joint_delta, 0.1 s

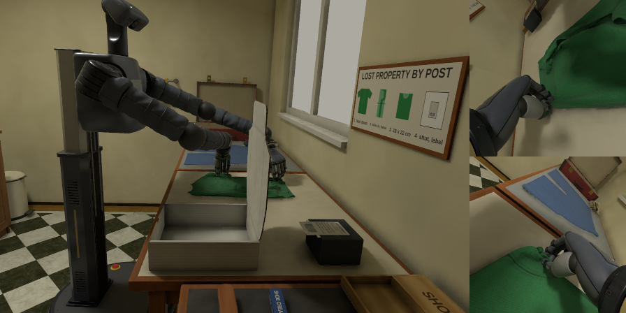R joints 60 -3 -91 69 79 -44 -28, 426 214 15, 0 5 -100, -7 100 5, 0, tips 17 44 122, 21 60 125, 4 58 124, -12 55 122, -28 56 109. L joints 65 25 -78 43 109 -48 -77, 691 175 25, 19 2 -98, -29 96 -4, 0, tips 14 -51 120, 22 -59 127, 3 -55 125, -12 -49 122, -27 -52 110. Torso joints 689. Base. Camera 495 -1186 442, 0 97 -23, 100 1 5

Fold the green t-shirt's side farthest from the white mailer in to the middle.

R499501498497499497500500t501514494i499489496m500496498r500500500l500500500 L501500500500500499501500t503494497i498515495m501505497r500500500l500500500 B500500500
